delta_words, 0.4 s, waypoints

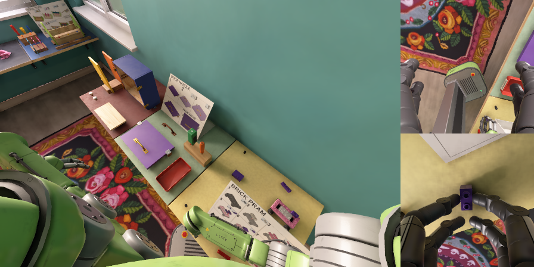R -19 935 71, -1 100 -1, 40 0 -92, 14, tips 18 -16 146, 18 14 146, -18 10 146, -18 -11 146. L -530 628 207, 0 100 0, 51 0 86, 126, tips 18 74 147, 18 -74 147, -18 -74 147, -18 74 147. Base. Camera 955, 0 82 57, 100 0 0

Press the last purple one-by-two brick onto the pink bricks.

R up 8 close 14t500525487i500466481m500467480r500532481 L right 0 cw 1 B500500500
